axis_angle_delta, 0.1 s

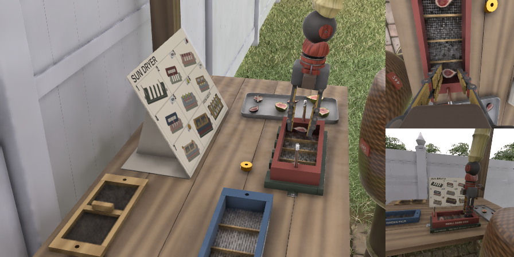R 381 -27 64, 7 -3 -100, 94 -34 8, 41. Camera 737 1114 672, -4 -88 -47, -100 6 -2

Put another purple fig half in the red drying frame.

position: -0.1 0.0 -1.4; rotation: -0.43 0.90 0.00 0.1; gripper: 4.6
